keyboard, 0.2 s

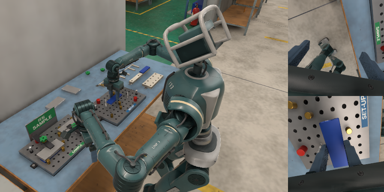R -138 839 1103, 1 100 0, 86 -1 -51, 35. L -187 746 629, 0 100 0, -46 0 89, 110. Base. Camera 941, 3 60 80, 100 -5 0

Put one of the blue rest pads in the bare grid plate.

R> a8 f27 s24 x35
